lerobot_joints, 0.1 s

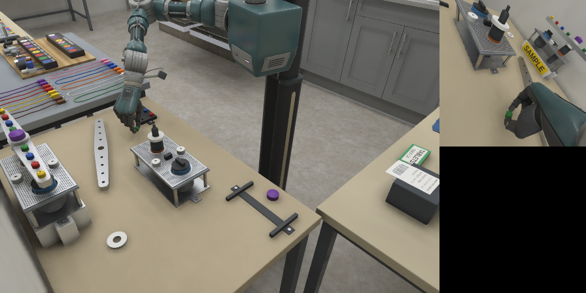R joints 91 45 -108 114 63 -42 33, 499 -32 833, -1 -1 -100, 68 73 -2, 7, tips 15 30 124, 16 60 126, 7 45 63, -10 42 56, -22 42 51. Torso joints 625. Base. Camera 666 937 1458, -36 -71 -60, -89 46 -1
{"j1.pos": 90.8, "j2.pos": 45.3, "j3.pos": -108.1, "j4.pos": 113.9, "j5.pos": 63.4, "j6.pos": -41.8, "j7.pos": 33.4, "grip.pos": 8, "thumb_x.pos": 15.2, "thumb_y.pos": 30.2, "thumb_z.pos": 123.9, "index_x.pos": 15.6, "index_y.pos": 59.6, "index_z.pos": 125.7, "middle_x.pos": 6.9, "middle_y.pos": 45.3, "middle_z.pos": 62.8, "ring_x.pos": -10.2, "ring_y.pos": 42.3, "ring_z.pos": 56.0, "little_x.pos": -21.8, "little_y.pos": 41.5, "little_z.pos": 50.9, "t1.pos": 624.7, "forward.pos": 0.0, "left.pos": 0.0, "turn_left.pos": 0.0}

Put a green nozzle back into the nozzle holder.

{"j1.pos": 92.9, "j2.pos": 48.1, "j3.pos": -110.2, "j4.pos": 108.8, "j5.pos": 82.0, "j6.pos": -36.6, "j7.pos": 6.3, "grip.pos": 0, "thumb_x.pos": 16.0, "thumb_y.pos": 38.4, "thumb_z.pos": 121.8, "index_x.pos": 16.7, "index_y.pos": 50.6, "index_z.pos": 123.0, "middle_x.pos": 6.8, "middle_y.pos": 44.9, "middle_z.pos": 63.0, "ring_x.pos": -10.4, "ring_y.pos": 42.6, "ring_z.pos": 55.9, "little_x.pos": -21.4, "little_y.pos": 41.5, "little_z.pos": 50.7, "t1.pos": 624.4, "forward.pos": 0.0, "left.pos": -0.1, "turn_left.pos": 0.0}
